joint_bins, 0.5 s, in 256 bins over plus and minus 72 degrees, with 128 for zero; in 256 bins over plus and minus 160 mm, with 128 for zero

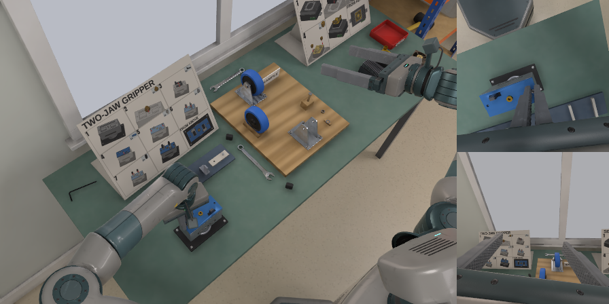R joints 83 78 -29 144 74 -81 -111, 500 -342 515, 94 17 -30, 10 -97 -24, 128. L joints 100 31 -106 110 -85 77 -114, 552 114 113, -1 0 -100, 20 98 -1, 7. Torso joints 656. Base. Camera 173 350 1212, 37 -38 -85, -66 -75 4

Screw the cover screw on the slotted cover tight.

128 128 128 128 128 128 128 255 127 129 130 129 127 129 65 0 127 128 128 128
